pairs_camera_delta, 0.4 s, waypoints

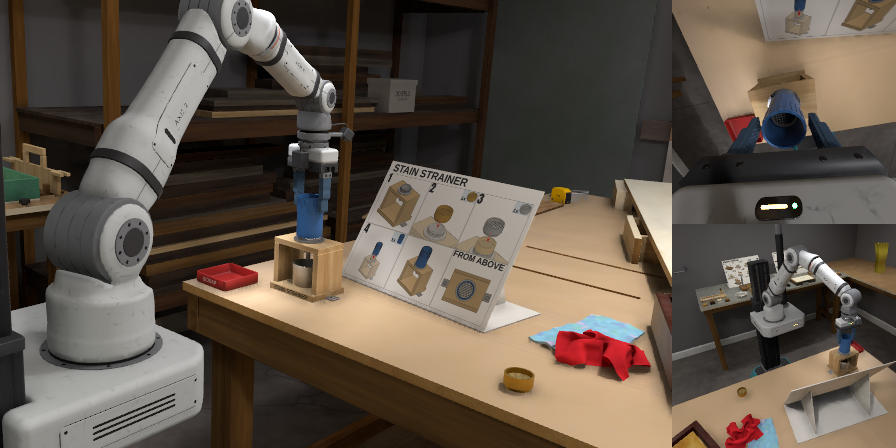R -54 -45 1524, -5 97 23, 67 21 -71, 69. Camera 506, 5 -97 -23

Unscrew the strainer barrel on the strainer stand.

position x=+0 y=-3 z=+0 rotation rx=-2.1 ry=+38.8 rz=+9.2
